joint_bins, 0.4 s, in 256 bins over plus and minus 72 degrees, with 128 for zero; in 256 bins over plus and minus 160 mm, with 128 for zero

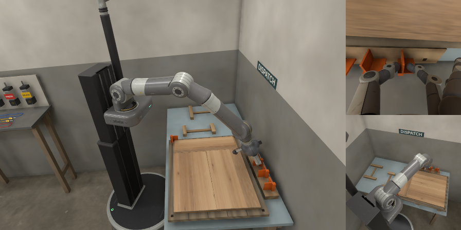R joints 8 72 15 66 0 26 -130, 832 75 80, 36 25 -90, -39 92 10, 17, tips 0 -21 176, 30 125 157, 0 19 178, -30 124 157. Torso joints 880. Base. Camera 772 -969 1041, -33 78 -53, 94 34 -9

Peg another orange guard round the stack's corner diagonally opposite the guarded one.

128 128 128 128 128 128 128 7 128 134 128 128 128 128 128 122 128 128 128 128 128 128 128 128
